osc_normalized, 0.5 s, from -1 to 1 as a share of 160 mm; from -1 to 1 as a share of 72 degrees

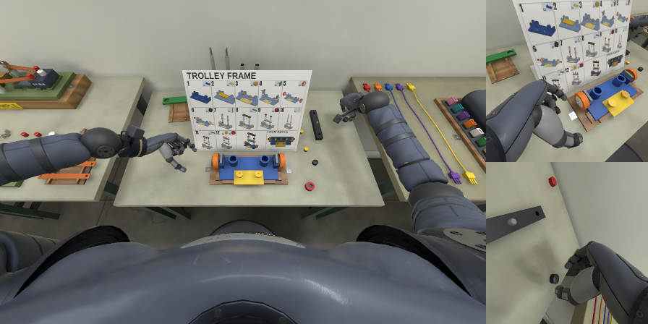R 634 -459 50, 12 -45 -89, 97 25 0, 22, tips 15 21 125, 15 72 125, 6 44 75, -10 40 66, -21 39 60. L 376 180 125, -27 -58 -77, -96 23 17, 48, tips 15 -4 124, 15 -89 126, 6 -44 74, -10 -41 66, -22 -40 59. Base. Head 0 63. Camera 114 0 612, 45 0 -89, 0 -100 0

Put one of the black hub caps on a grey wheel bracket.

[0.025, -0.034, -0.011, -0.027, 0.002, 0.007, 0.53, 0.000, 0.000, 0.000, 0.000, 0.000, 0.000, 0.000, 0.000, 0.000, 0.000, 0.000, 0.000, 0.000, 0.000, 0.000, 0.000, 0.000, 0.000, 0.000, 0.000, 0.000, 0.01, 0.000, 0.000, 0.000, 0.000, 0.000, 0.000, 0.000, 0.000, 0.000, 0.000, 0.000, 0.000, 0.000, 0.000, 0.000, 0.000, 0.000, 0.000, 0.000, 0.000]
